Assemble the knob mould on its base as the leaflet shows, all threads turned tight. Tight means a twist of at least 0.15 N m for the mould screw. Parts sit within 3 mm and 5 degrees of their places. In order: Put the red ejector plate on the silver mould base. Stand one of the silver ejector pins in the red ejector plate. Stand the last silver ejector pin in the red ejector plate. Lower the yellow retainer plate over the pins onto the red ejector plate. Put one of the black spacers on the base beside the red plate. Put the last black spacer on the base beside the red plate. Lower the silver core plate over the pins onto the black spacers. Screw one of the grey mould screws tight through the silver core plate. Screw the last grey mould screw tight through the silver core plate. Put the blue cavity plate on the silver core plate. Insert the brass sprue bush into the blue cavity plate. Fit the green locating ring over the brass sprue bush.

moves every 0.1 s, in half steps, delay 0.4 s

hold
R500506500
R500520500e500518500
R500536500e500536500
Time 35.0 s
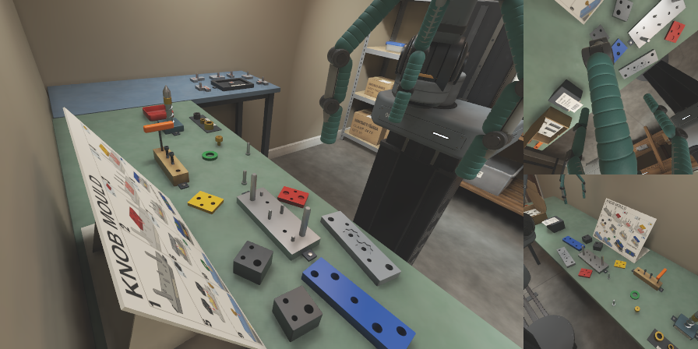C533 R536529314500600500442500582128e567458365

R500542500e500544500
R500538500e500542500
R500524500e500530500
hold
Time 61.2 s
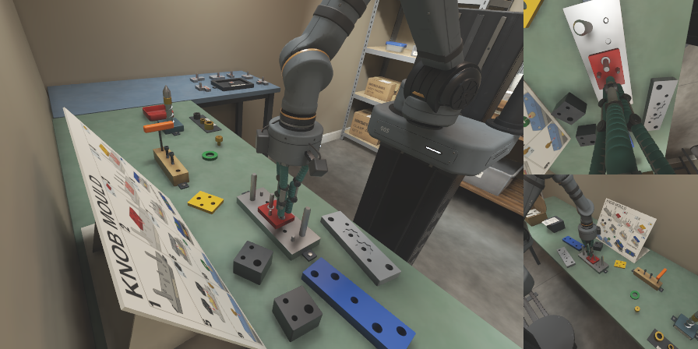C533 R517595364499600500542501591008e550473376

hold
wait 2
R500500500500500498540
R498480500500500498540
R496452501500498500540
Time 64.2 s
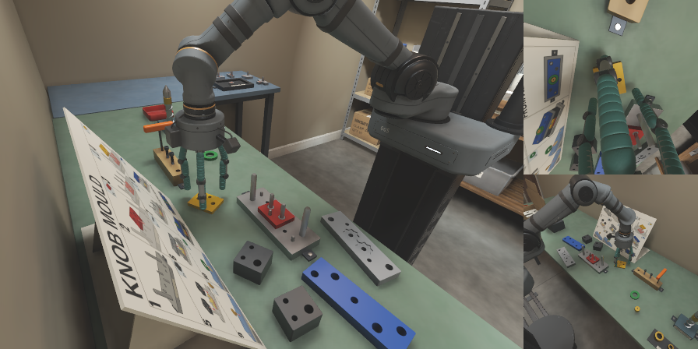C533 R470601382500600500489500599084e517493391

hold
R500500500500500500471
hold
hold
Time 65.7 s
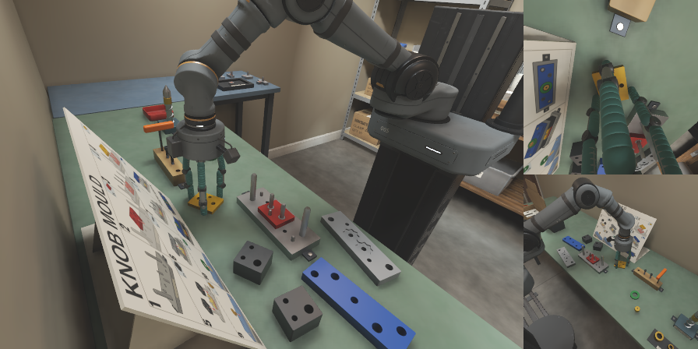C533 R470606382500600500489500599066e516496391

R502474500500504500500
R502446499500506500500
R509422496500512500500
R518412494500516500500
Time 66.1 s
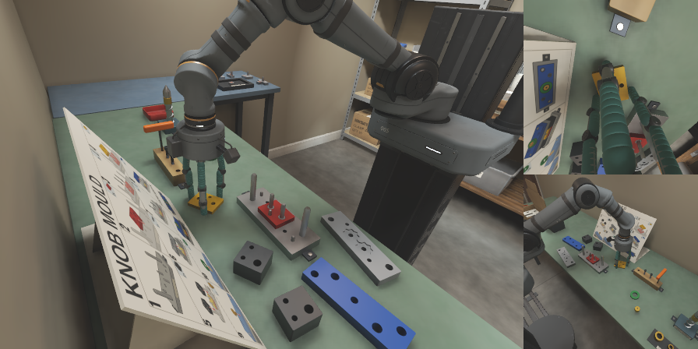C533 R470606382500600500489500599065e516496391

R533412490500520500500
R551418486500524498500
R571436479500526498500
R585456474500526498500
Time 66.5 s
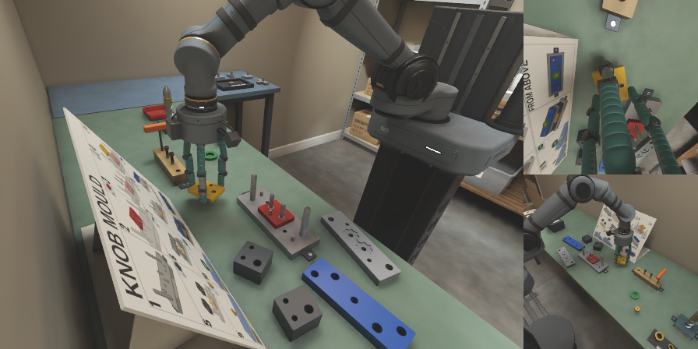C533 R472594381499600500496500600065e520490391

R594478470500526498500
R597492469500524498500
R596502470500524498500
R589508473500522498500
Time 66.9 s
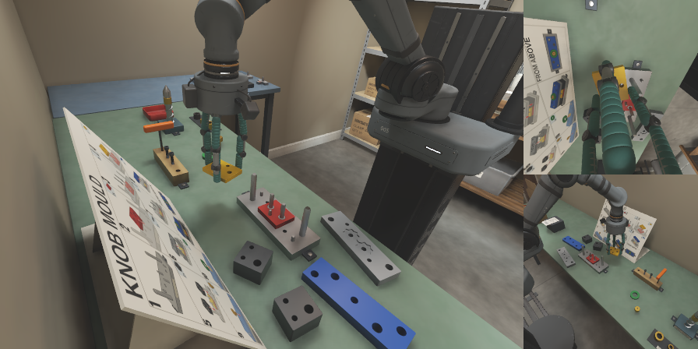C533 R484578378499600499513501599065e533477390

R571522479500518498500
R551536484500514498500
R529544491500512498500
R511540497500508498500
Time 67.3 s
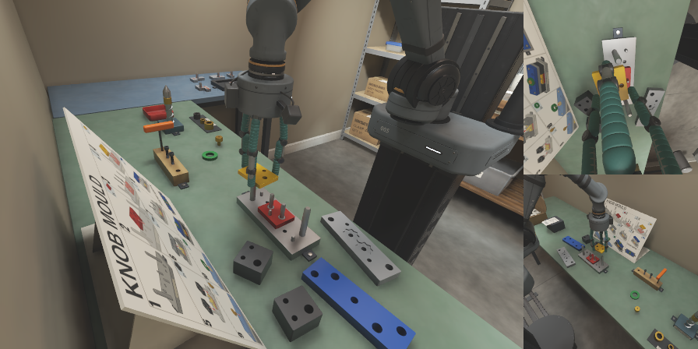C533 R504577372499600499531501595065e549469386

R504522501
R500506500
hold
hold
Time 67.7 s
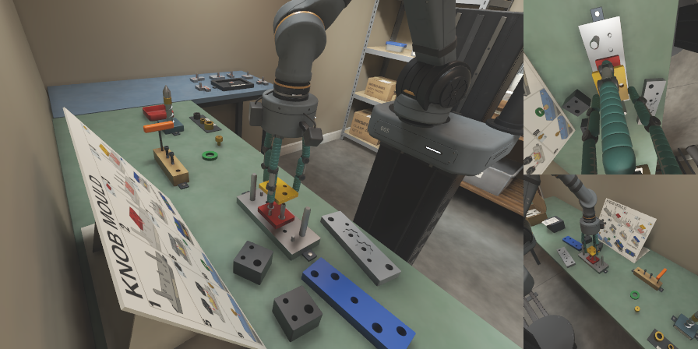C533 R514585369500600500541500591065e554468382

R500502500
R500506500
R500508500
R500510500
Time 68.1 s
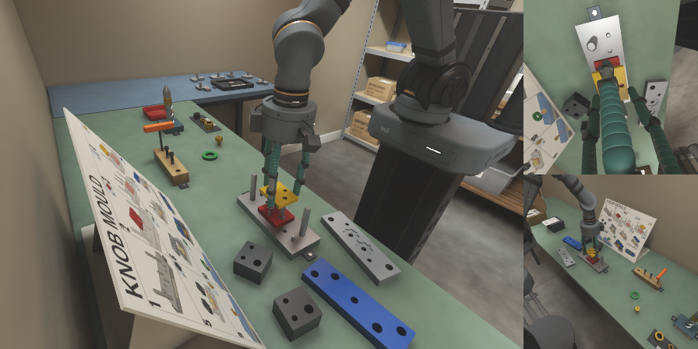C533 R514587369500600500542500591065e552469381

R500510500
R500510500
R500510500
R500510500
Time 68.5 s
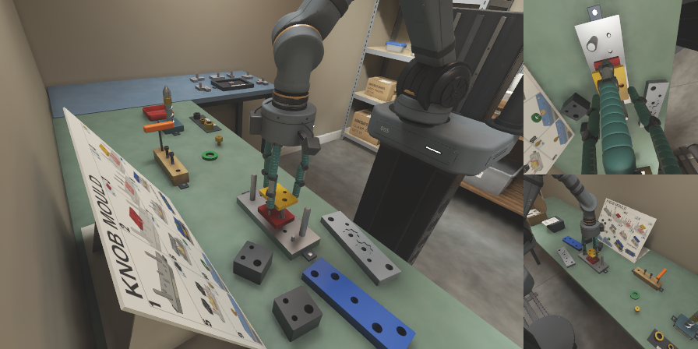C533 R514588369500600500542500591065e551470381

R500510500
R500510500
R500510500
R500510500
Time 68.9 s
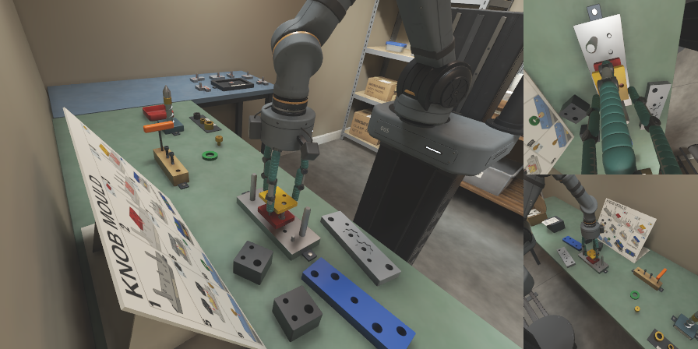C533 R514590369500600500542500591065e550471380

R500510500
R500508500
R500508500
R500510500
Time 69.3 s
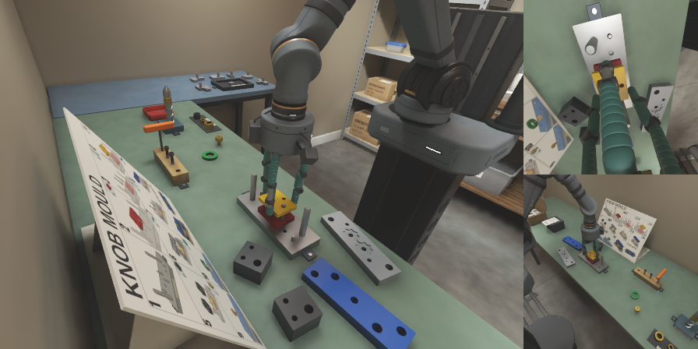C533 R514593369500600500542500591065e548472380

R500512500
R500510500
R500508500
R500510500
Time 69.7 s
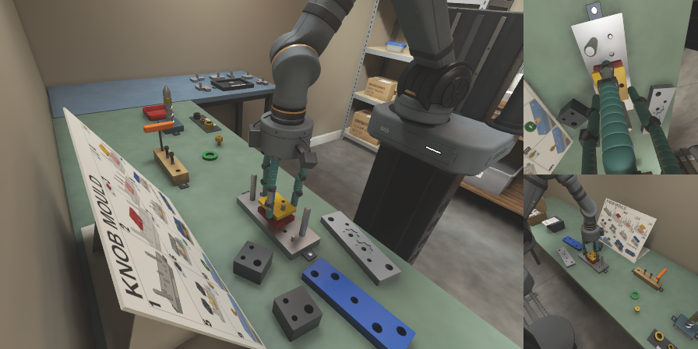C533 R514595369500600500542500591065e547473379

R500510500
R500510500
R500508500
hold
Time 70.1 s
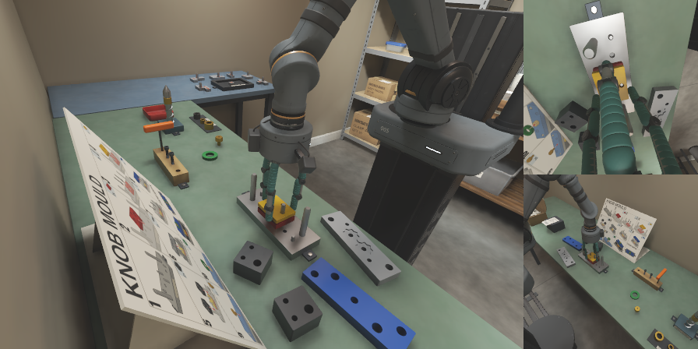C533 R514597369500600500542500591065e546474379

hold
R498500500
hold
hold
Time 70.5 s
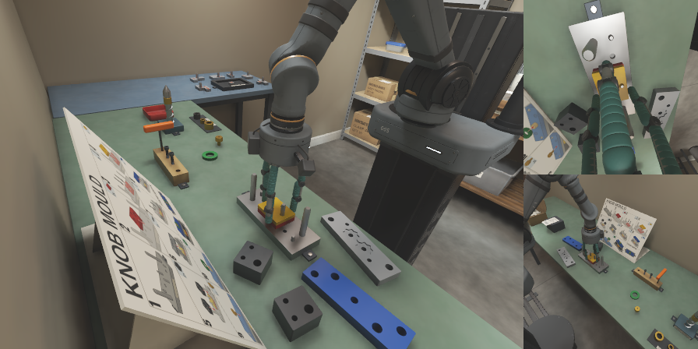C533 R514598369500600500542500591065e545475379

hold
R500500500
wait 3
R500500500500500500511
hold
hold
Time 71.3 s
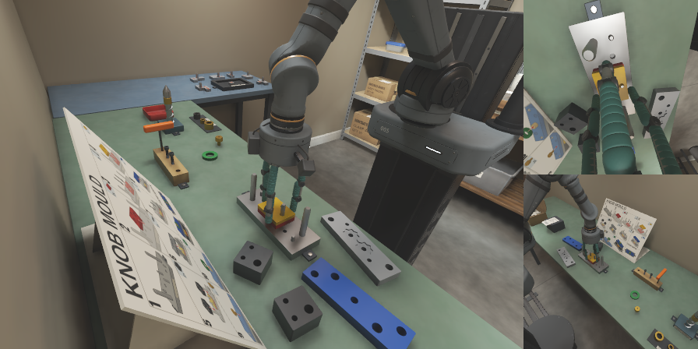C533 R514598369500600500542500591065e545475379

hold
R500500500500500500510
R500484498500498500500
R503458497500492500500
R513440481500484500500
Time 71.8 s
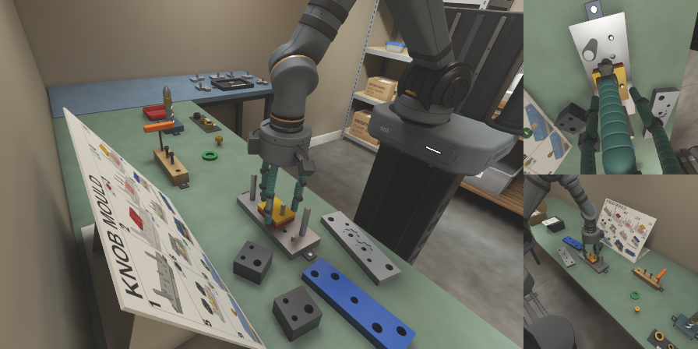C533 R514598369500600500542500591076e545475379

R527432457500472500500
R538446429500464500500
R547472413500460500500
R543492403500460498500
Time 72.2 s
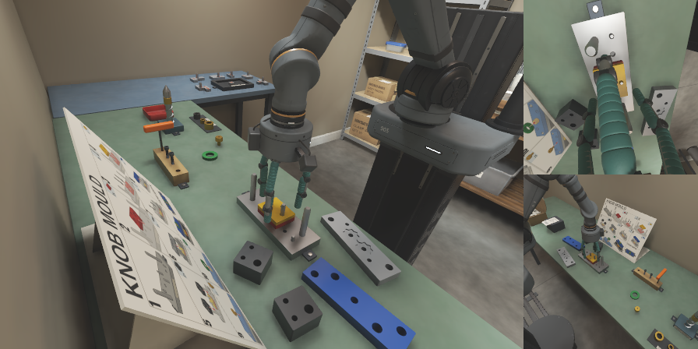C533 R514594368500600500539500592086e547473379

R533498401500458498500
R517500401500458500500
R501500399498460500500
R486502398498460500500
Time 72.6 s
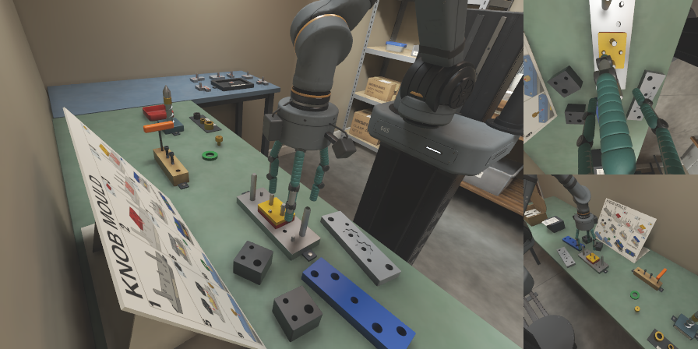C533 R521583355499600500516500599086e559468375

R474504399498460500500
R470516412498464500500
R474534430498470500500
R484546455498476501500
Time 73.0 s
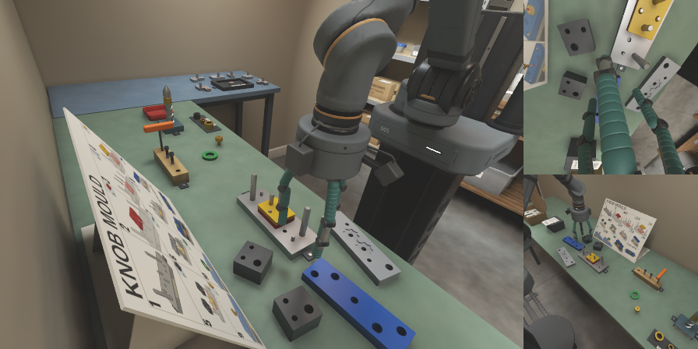C533 R526583334500600501486499599086e560472363

R491548477498482501500
R496534493496490501500
R498516500
hold
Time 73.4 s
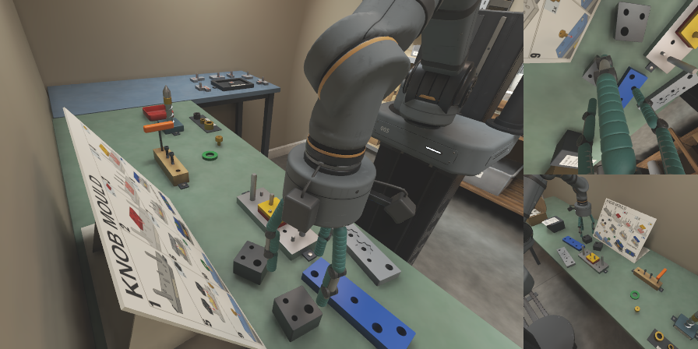C533 R521586315501600501460499592086e554482352

hold
R500502500
R498516500
R500532500
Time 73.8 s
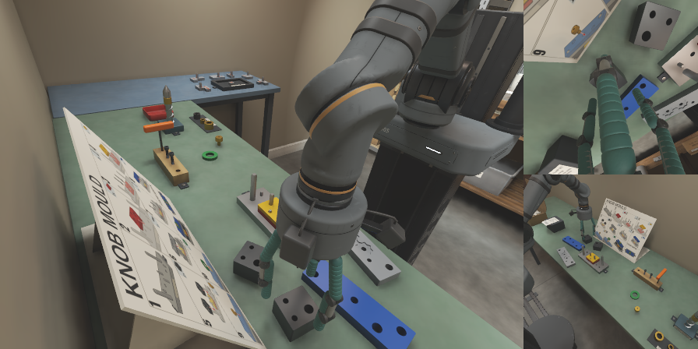C533 R520594312500600500452500588086e552487349

R500540500
R500540500
R500534502
R500526500
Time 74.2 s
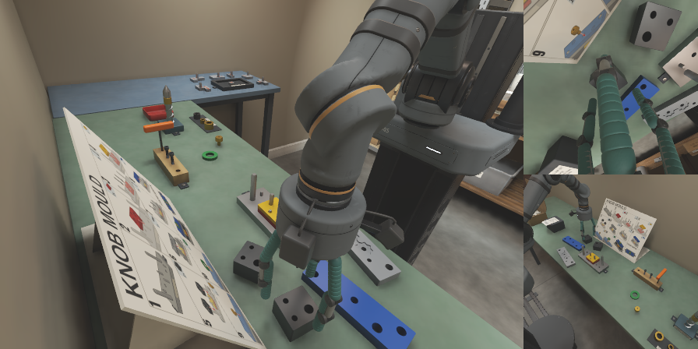C533 R520595312500600499452501588086e552488348

R500516500
hold
hold
R500498500502500500471
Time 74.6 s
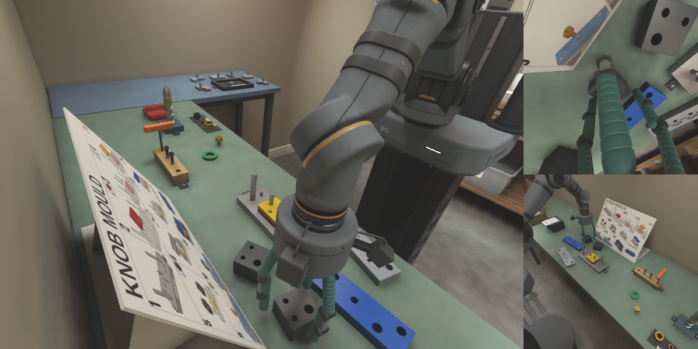C533 R519603312500600500452500588086e550492346

hold
R500500500500500500500
hold
hold
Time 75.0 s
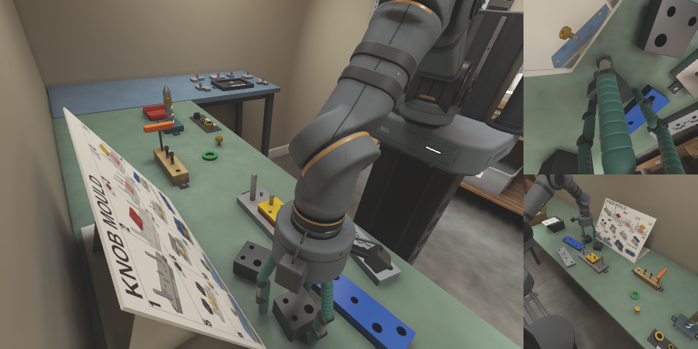C533 R520605312500600499452501588086e549493346

R500500500
hold
hold
hold
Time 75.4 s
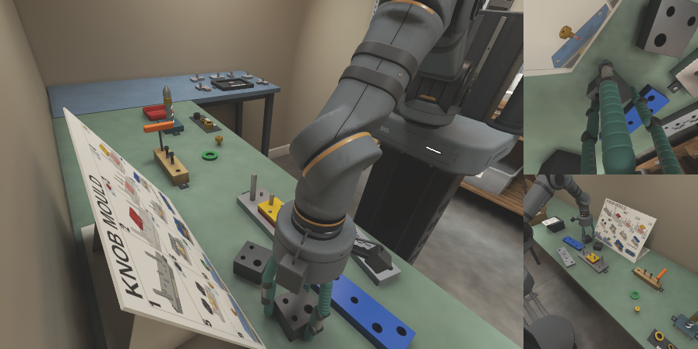C533 R520605312500600500452500588069e550493346

hold
R500474502
R501446504
R500422516500496500500
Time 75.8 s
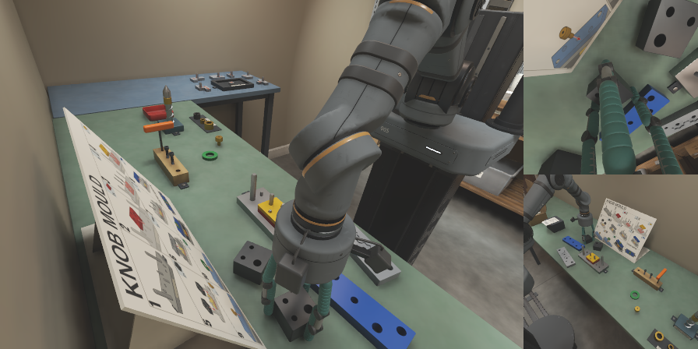C533 R519605312500600500452500588068e550493346

R504414534500494500500
R505418555500494500500
R506432574500494500500
R507450588500494498500
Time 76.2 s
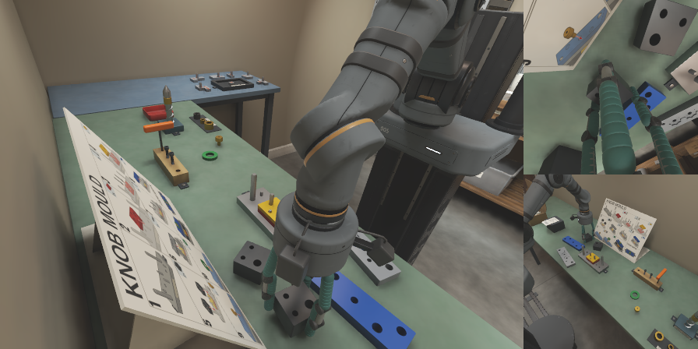C533 R519600312500600500452500588068e551490347

R507466597502494499500
R506476598502494499500
R507482595502494499500
R507484586502494499500
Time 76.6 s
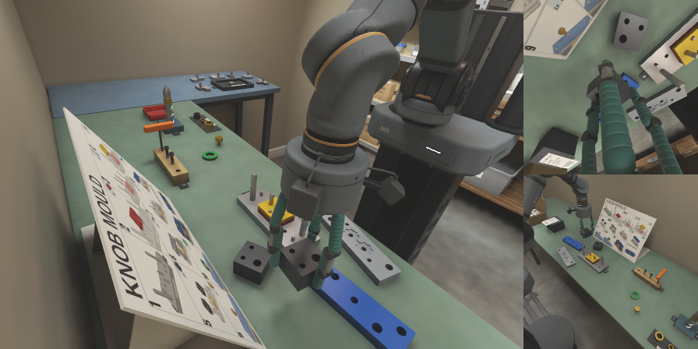C533 R520583323499600499448500585068e556476358

R506488574
R503502552502498500500
R504514534
R502512517
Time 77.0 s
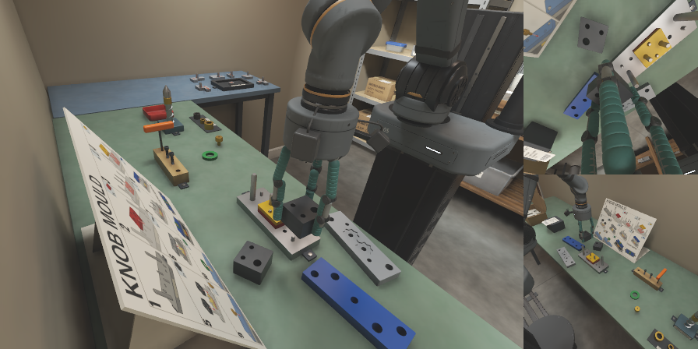C533 R522578343499600499444500583068e559467372

hold
hold
hold
R500500498
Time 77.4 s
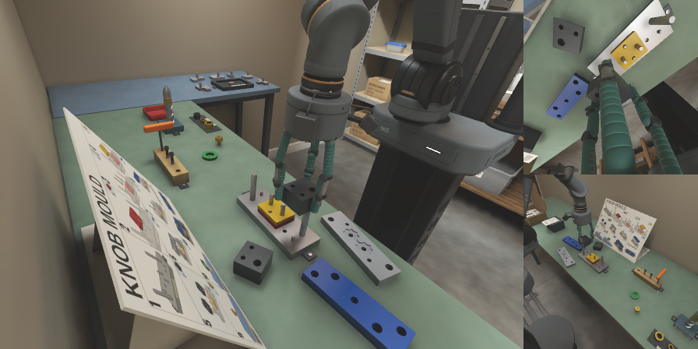C533 R523578355499600500442500582068e561465379

R500504498499498498500
R500508500
R500510502
R500510500
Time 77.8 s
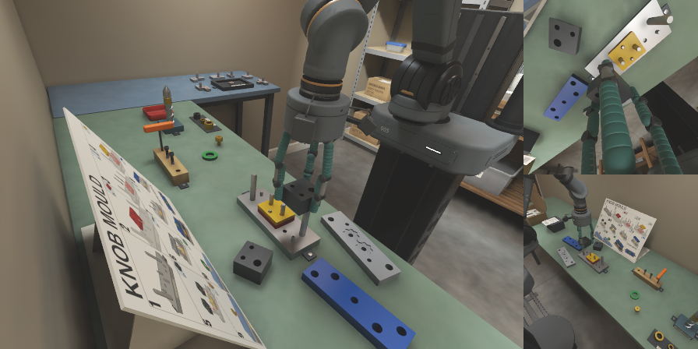C533 R523579356499600500442499582068e560465379

R500508498
R502508500
R500510500
R500510500
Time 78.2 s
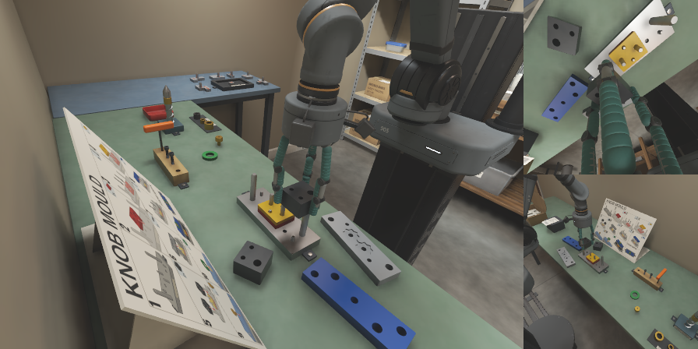C533 R523581356500600500442501581068e559465378

R500508500
R500508500
R500510500
R500510500
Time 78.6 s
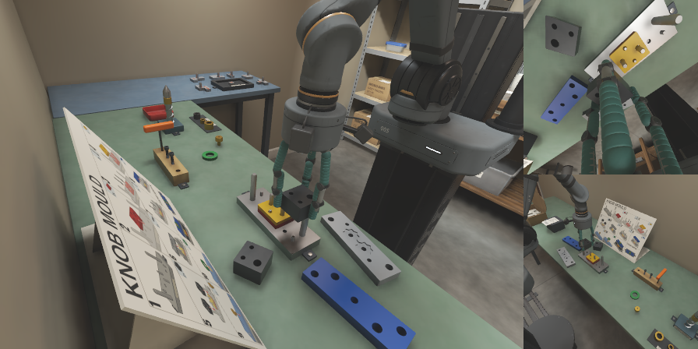C533 R523583356500600500442501581068e557466377

R500510500
R500508500
R500508500
R500510500
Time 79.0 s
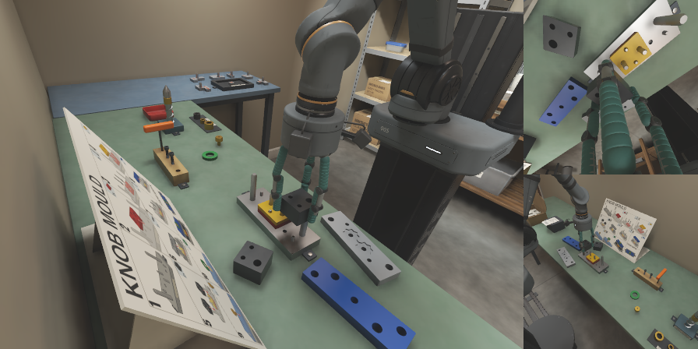C533 R523585356500600500442500581068e556467376

R500510500
R500510500
R500510500
R500508500
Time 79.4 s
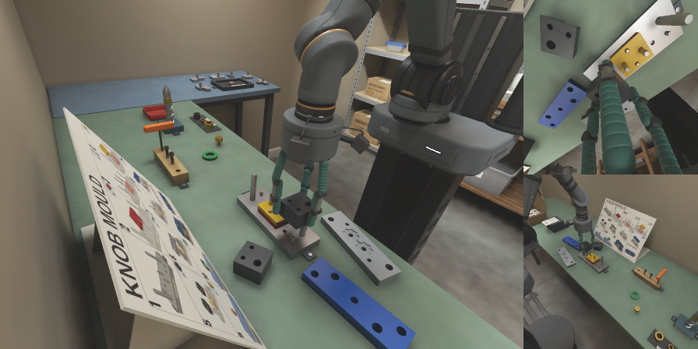C533 R523588356500600500442500581068e555468376

R500508500
R500510500
R500510500
R500510500
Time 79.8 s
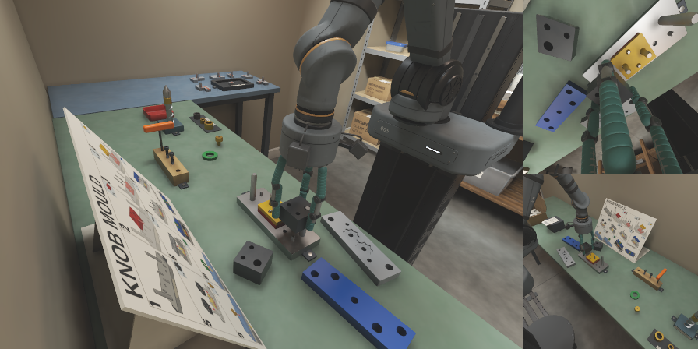C533 R523590356500600500442500581068e553469375

R500510500
R500508500
R500508500
R500510500
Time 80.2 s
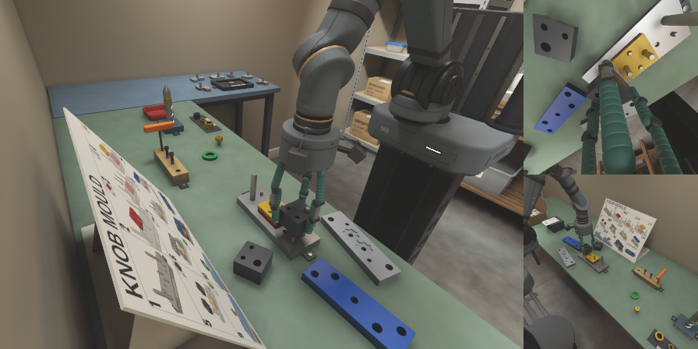C533 R523593356500600500442500581068e552470374

R500510500
R500510500
R500510500
R500510500
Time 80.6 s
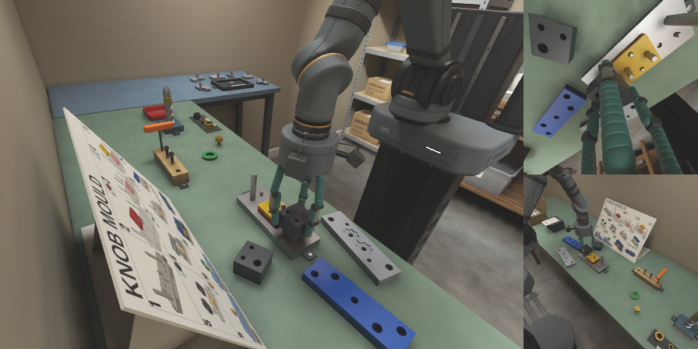C533 R523595356500600500442500581068e550472373

R500508500
R500508500
R500510500
R502510500
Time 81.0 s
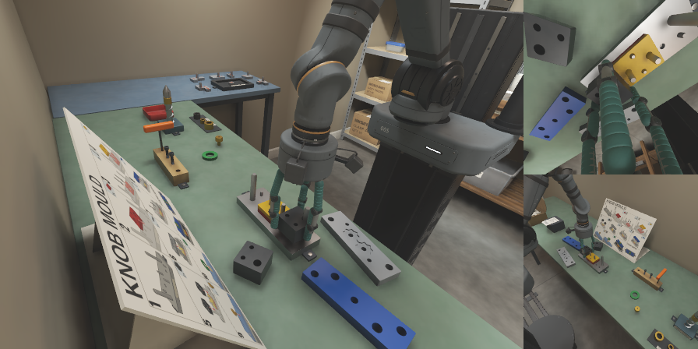C533 R523598356500600500442500581068e549473372

hold
hold
R500498500500500500500
hold
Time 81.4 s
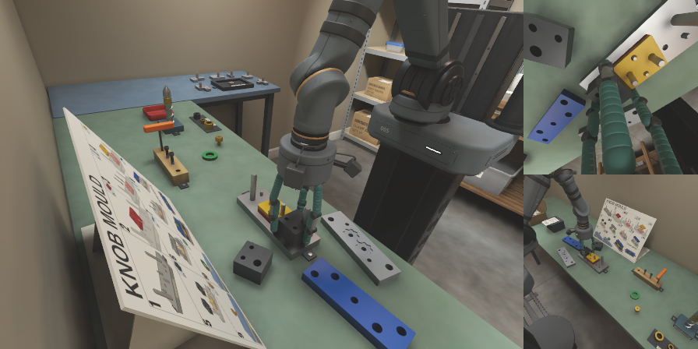C533 R523600356500600500442500581068e547474371

hold
hold
R500500500500500500510
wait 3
R500498500
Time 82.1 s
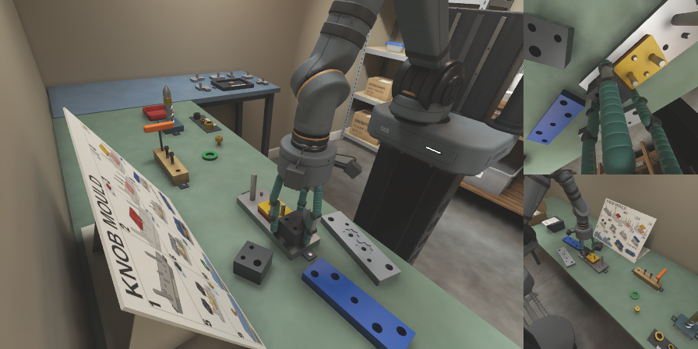C533 R523600356500600500442500581068e547475371

R500478500
R500454500500500500508
R497440497500490500500
R492442492500476500500
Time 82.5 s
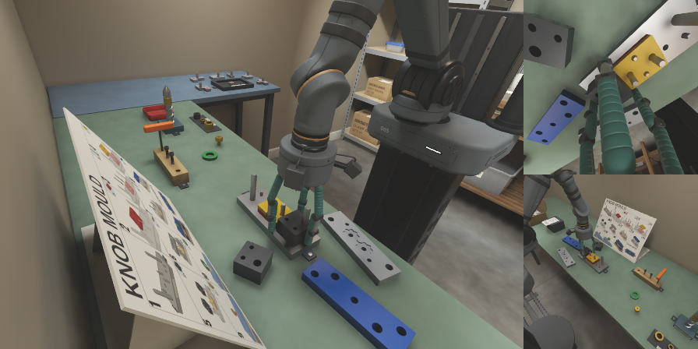C533 R523600356500600500442500581078e547475371

R482458483500468498500
R473474475500462498500
R470486472500460500500
R470494472500460500500
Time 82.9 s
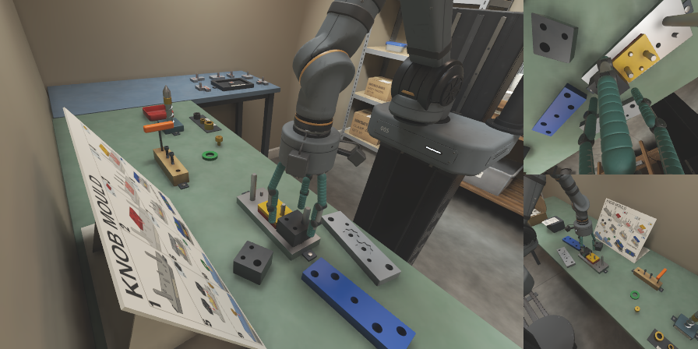C533 R523592355500600500440500580084e552470374

R470498472500462500500
R468500471498462500500
R470502470498460500500
R470500472500460500500
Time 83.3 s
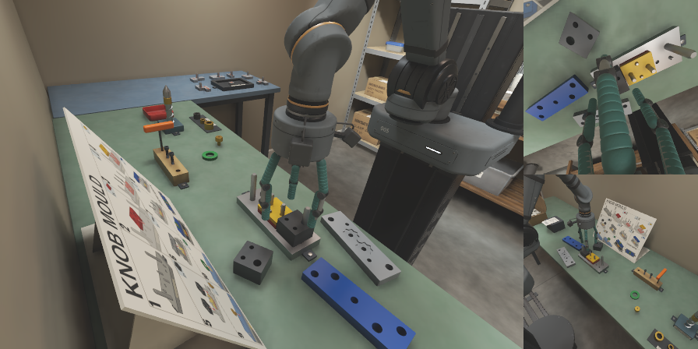C533 R518585351500600500421500561086e552469374

R470500470500462500500
R468504469498462501500
R472516472498462501500
R475528477500462500500
